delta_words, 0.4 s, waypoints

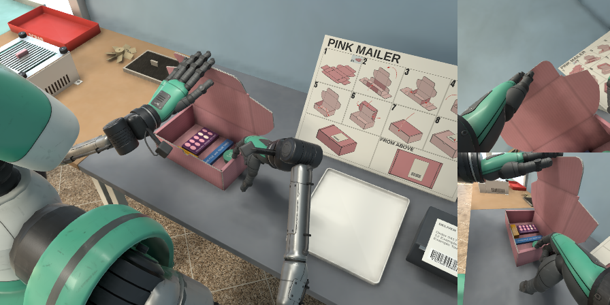R -8 701 614, -44 90 1, -21 -11 97, 55, tips 15 -1 124, 15 96 125, 6 44 74, -10 40 66, -21 39 59. L -97 589 746, 54 60 60, -40 80 -44, 32, tips 55 -104 74, 27 -146 93, 5 -156 99, -18 -147 94, -40 -124 84. Base. Camera 783, -4 72 69, 100 5 0

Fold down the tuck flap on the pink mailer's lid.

R right 1 down 9 away 1 tipnear 2 close 3t500500500i498494501m501500500r500500500l500500500 L left 3 down 62 near 4 tipaway 4 tipright 4 close 6t500500500i500507508m499504505r500507508l499497493 B500500500
